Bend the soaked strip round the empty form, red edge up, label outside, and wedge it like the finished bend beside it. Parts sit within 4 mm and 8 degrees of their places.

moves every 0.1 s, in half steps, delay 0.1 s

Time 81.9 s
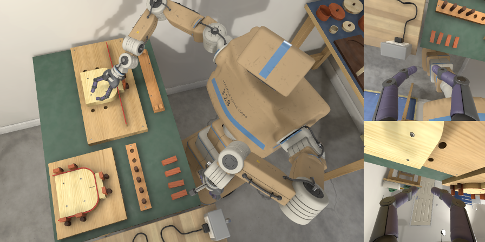C567 R413795401433561459559511420029t500477646i500522646e484728477 L533747290500600500447500585032t500524646i500476647e584675271

R568500392511478488500
R571500389511478488500
R569502390511478488500
R571502389509476489500
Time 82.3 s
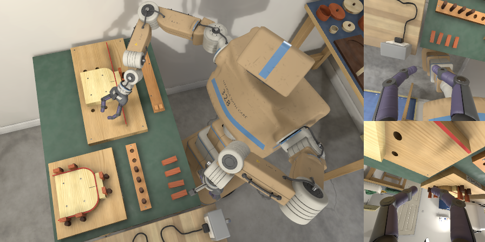C567 R428795377445570454572512432029t500477646i500522646e476727462 L533747290500600500447500585032t500524646i500476647e584675271

R571504389508474488500e476492399
R568506392506476489500e485490394
R568506389506474489500
R570510392506474489500
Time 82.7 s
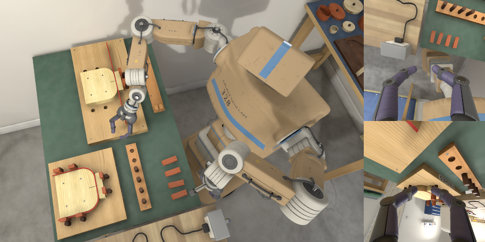C567 R443797353460577450584510447029t500477646i500522646e470726441 L533747290500600499447500585032t500524646i500476647e584675271

R566512399505474490500
R559518407502474490500
R547520425501476492500
R535522449500480494500
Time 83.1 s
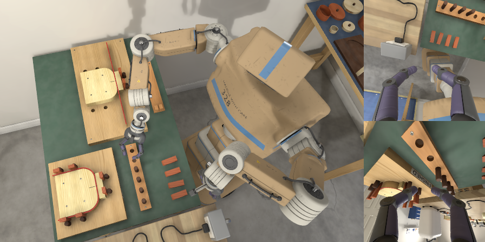C567 R457801330476581447594504465029t500477646i500522646e472728420 L533747290500600500447500585032t500524646i500476647e584675271

R522522470499484496500
R511518485497490497500
R503510497499496498500
hold
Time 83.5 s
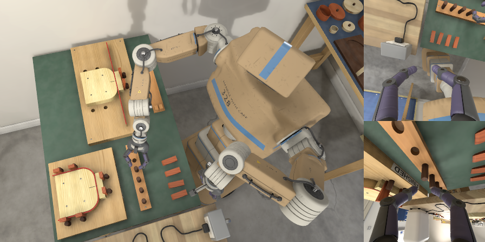C567 R462806322486582445597501476029t500477646i500522646e474731414 L533747290500600500447500585032t500524646i500476647e584675271

hold
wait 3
R503498503
R501498504
hold
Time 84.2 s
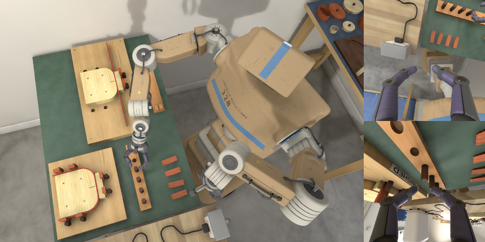C567 R462807322486582444597500477029t500477646i500522646e474732414 L533747290500600500447500585032t500524646i500476647e584675271

hold
hold
R503518500
R500538500500498500500
R500538500
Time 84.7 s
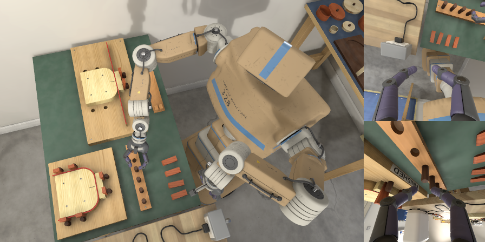C567 R462809322486582444597500477029t500477646i500522646e474733413 L533747290500600500447500585032t500524646i500476647e584675271

R501528502e505512490
hold
R501500502
hold
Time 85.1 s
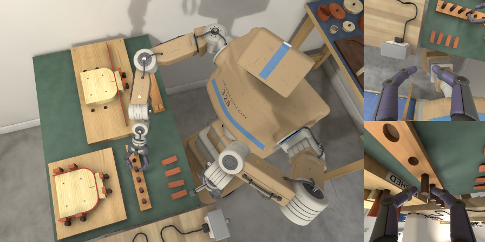C567 R462815322487582444597500478029t500477646i500522646e475736412 L533747290500600500447500585032t500524646i500476647e584675271

hold
Rt500505500i500495500
hold
Rt500505500
Rt500505500i500495500
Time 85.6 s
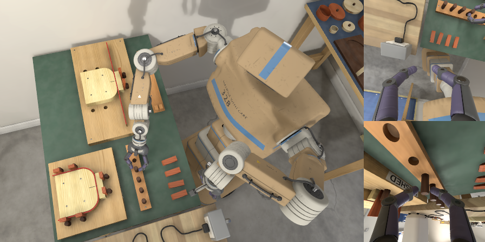C567 R462815322487582444597500478021t500481646i500518646e475736412 L533747290500600500447500585032t500524646i500476647e584675271

Rt500505500i500495500
Rt500502500i500498500
Rt500508496i500487494
Rt500517491i500473486
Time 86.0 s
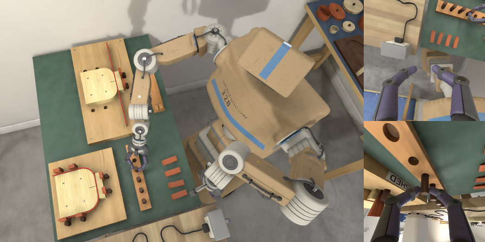C567 R462815322487582444597500478016t500484646i500517647e475736412 L533747290500600500447500585032t500524646i500476647e584675271

Rt500524487i500464479
Ri500466480
hold
hold
R503472500
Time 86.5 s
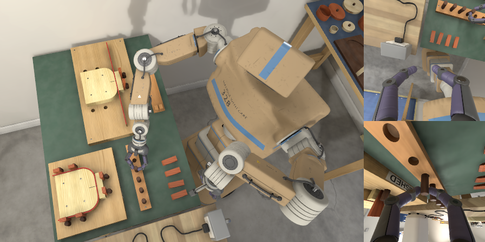C567 R462815322487582444597500478012t500486645i500515646e475736412 L533747290500600500447500585032t500524646i500476647e584675271

R503448503
R505444512
R511452528500498500500
R516458558500494497500
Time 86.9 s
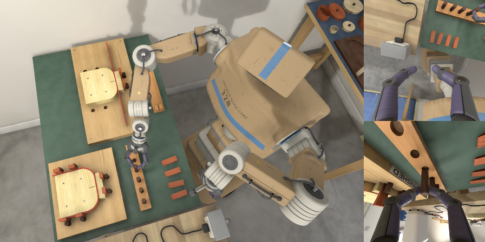C567 R462807323487582444597500478012t500486645i500515646e473731414 L533747290500600500447500585032t500524646i500476647e584675271

R519462589500492497500
R513470613500490497500
R505478625500490497500
R495484631500490497500e510488628
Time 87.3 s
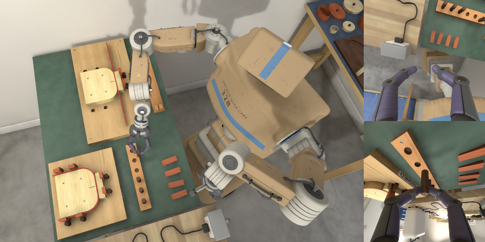C567 R465799343491582443599499483012t500486645i500515646e470726439 L533747290500600500447500585032t500524646i500476647e584675271

R483490631500488497500e522484626
R471496625500488497500
R460502619500490497500
R457508598499490498500
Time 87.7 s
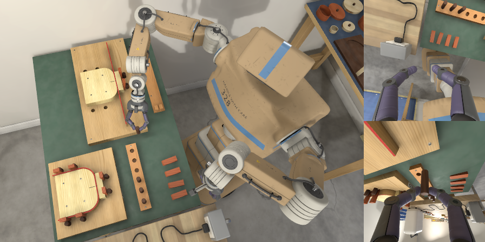C567 R461798368496582443599498490012t500486645i500515646e474724460 L533747290500600500447500585032t500524646i500476647e584675271

R461516574499492498500
R471524546502494499500
R482530526
R494528508500498500500
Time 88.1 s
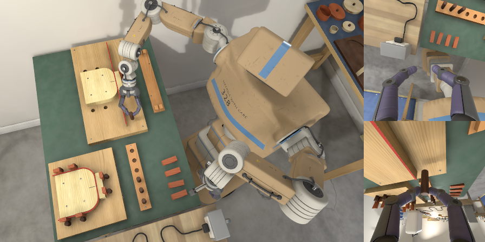C567 R452802385500581442600497496012t500486645i500515646e479725470 L533747290500600500447500585032t500524646i500476647e584675271

R500524503
R503512500
hold
hold
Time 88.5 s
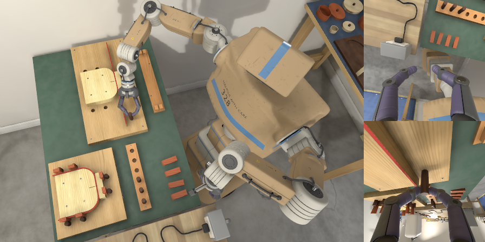C567 R451807386501581442600496497012t500486645i500515646e479727470 L533747290500600500447500585032t500524646i500476647e584675271

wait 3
R503496497
R505496496
hold
hold
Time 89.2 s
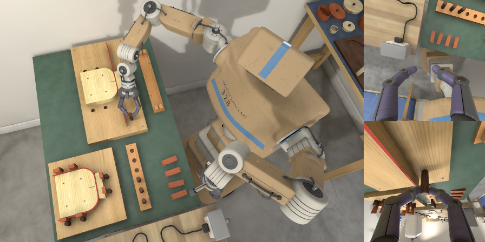C567 R451807385501581442600497497012t500486645i500515646e479728469 L533747290500600500447500585032t500524646i500476647e584675271

hold
R478496493500510503500
R453496485501522504500
R443498480503532503500
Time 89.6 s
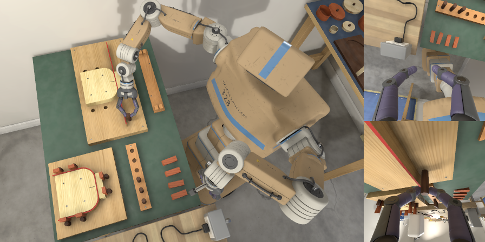C567 R448807384497581442600498492012t500486645i500515646e479728469 L533747290500600500447500585032t500524646i500476647e584675271

R437496483501542502500e487500469
R437496491500548503500e488500474
R434496496500554503500
R433496505500556503500
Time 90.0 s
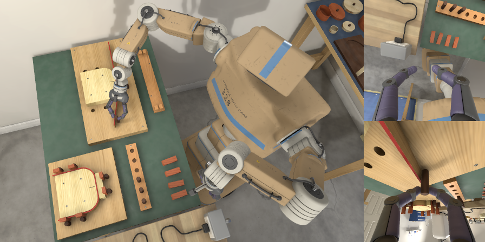C567 R433807382479582447592499461012t500486645i500515646e476728463 L533747290500600500447500585032t500524646i500476647e584675270

R433494511500556503500
R435496519498554501500
R438496527496554498500
R443496536490550495500
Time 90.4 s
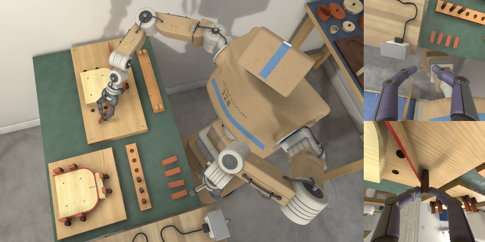C567 R418807385459581459569498427012t500486645i500515646e474729458 L533747290500600500447500585032t500524646i500476647e584675271

R449496542485546492500
R461496541482538492500
R470496536483530493500
R479496528489520496500
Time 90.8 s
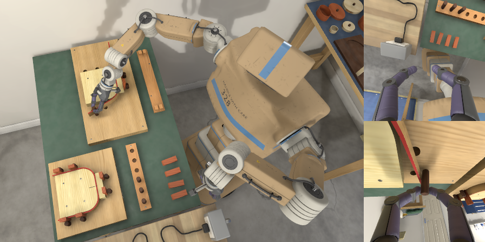C567 R407807393452580464541484410012t500486645i500515646e475731458 L533747290500600500447500585032t500524646i500476647e584675271

R486496523493514498500
R487496516496510498500
R489496512497508500500
hold
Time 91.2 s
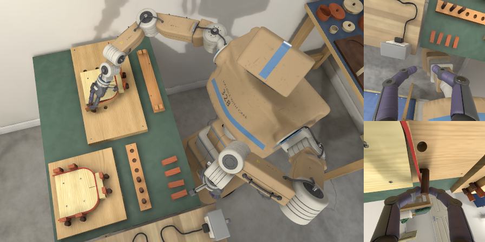C567 R403807397450579465531478408012t500486645i500515646e475732460 L533747290500600500447500585032t500524646i500476647e584675271

hold
R501498502
hold
R503498503503500503500
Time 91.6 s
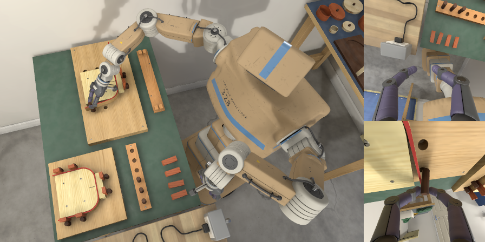C567 R402807398450579465530478407012t500486645i500515646e475732460 L533747290500600500447500585032t500524646i500476647e584675271

R505498506503500510500
R508498506505500515500
R507500505505500512500
R504504505
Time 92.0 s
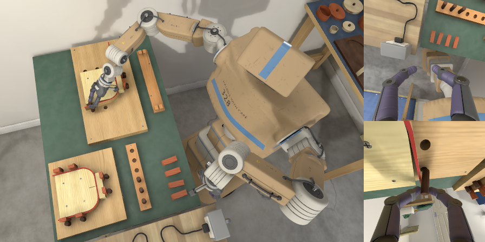C567 R403807398444576467530482407012t500486645i500515646e476733462 L533747290500600500447500585032t500524646i500476647e584675271

R502504506
R502504506
R501504507
R502504509
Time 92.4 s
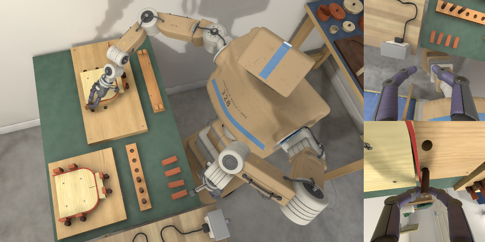C567 R403808399444576467531482407012t500486645i500515646e476733462 L533747290500600500447500585032t500524646i500476647e584675271

R504504507
R504504505
R504506499510500502500
R506504495517500504500e488494471
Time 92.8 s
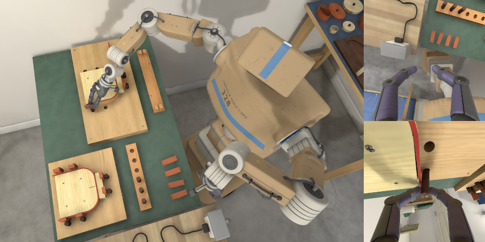C567 R402809399443576469530484406012t500486645i500515646e476734461 L533747290500600500447500585032t500524646i500476647e584675271

R508504491521498506500
R509506489521498506500
R509508489521498506500
R506504489518500506500
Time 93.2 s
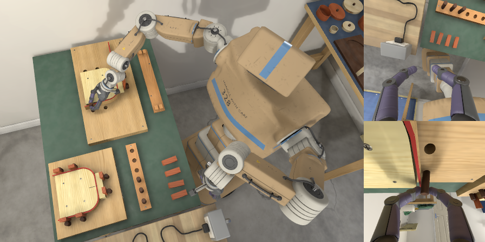C567 R403810398440577477531496405012t500486645i500515645e474733457 L533747290500600500447500585032t500524646i500476647e584675271

R506502495513500502500
R504502499
R504502502
R504502502
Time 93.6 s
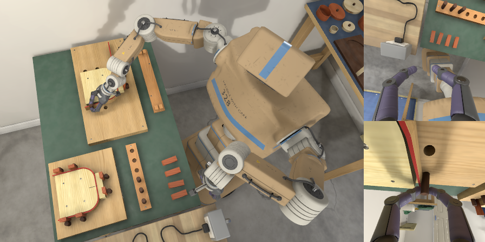C567 R403811397439577483531503405012t500486645i500515645e473733453 L533747290500600500447500585032t500524646i500476647e584675271

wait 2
Rt500519491i500470484
Rt500508497i500486495
Rt500499500i500501500
Rt500497500i500502500
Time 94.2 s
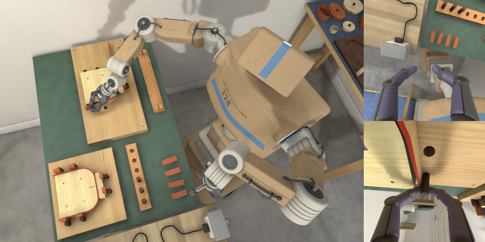C567 R404811397439577483531503405015t500485645i500516646e473733453 L533747290500600500447500585032t500524646i500476647e584675271

Rt500496500i500504500
hold
Rt500498500
hold
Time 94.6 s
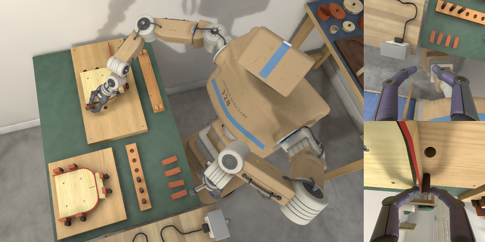C567 R404811397439578483531503405023t500481645i500520646e473733453 L533747290500600500447500585032t500524646i500476647e584675271

R503494497
R502484496505498503500
R501470492512498505500t500499500
R501466492514500504500t500498500
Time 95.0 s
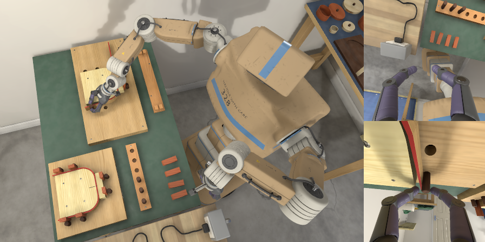C567 R403810397438577485532506405023t500481645i500520646e473733452 L533747290500600500447500585032t500524646i500476647e584675271

R501472492511500504500i500501500
R502484496507500502500t500498501
Rt500498501
hold
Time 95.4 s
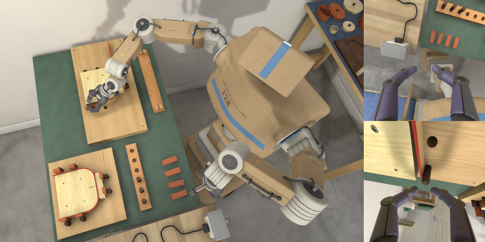C567 R403805395437577490532513406026t500479646i500521646e472731449 L533747290500600500447500585032t500524646i500476647e584675271

R503496500
Rt500504500i500498501
Rt500505500i500490501
Rt500505500
Rt500505500i500494500
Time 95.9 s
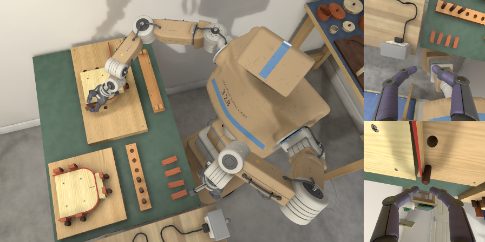C567 R403805395437577490532514406019t500482646i500517647e472730449 L533747290500600500447500585032t500524646i500476647e584675271

Rt500505500i500497499
Rt500504499i500494498
Rt500502500i500499500
R506500500500502500500t500501500
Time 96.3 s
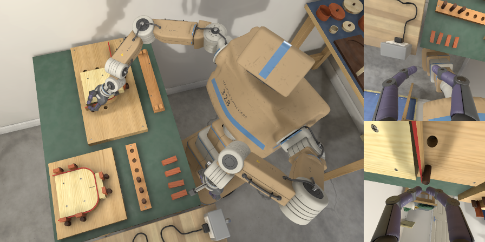C567 R403805395437577490532513406006t500487646i500510646e472730449 L533747290500600500447500585032t500524646i500476647e584675271

R507506502
R507512502501502502500
R503512503
R501512502
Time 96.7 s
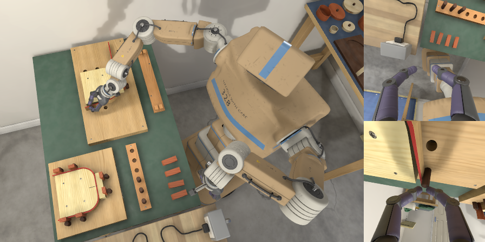C567 R403808396437577491530514406007t500488646i500511647e472732448 L533747290500600500447500585032t500524646i500476647e584675271

R501514502
R503514500
R503512500
R504508502i500499499
